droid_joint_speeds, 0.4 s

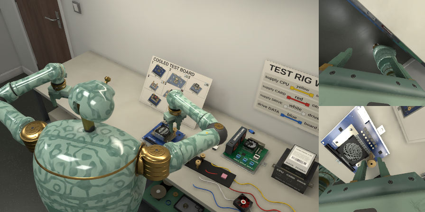R joints 85 42 -81 98 117 -112 -133, 507 -212 932, 0 -1 -100, 70 -71 0, 32. L joints 104 73 -80 121 146 -129 95, 396 339 1064, 0 0 -100, 0 -100 0, 110. Torso joints 309. Base. Camera -532 -437 1981, 73 22 -64, 27 -96 -2

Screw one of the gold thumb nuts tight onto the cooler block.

[-0.09, -0.01, 0.12, 0.00, 0.00, -0.10, -0.79, 0.83, 0.00, 0.00, 0.00, 0.00, 0.00, 0.00, 0.00, 0.00, 0.000, 0.000, 0.000, 0.000]
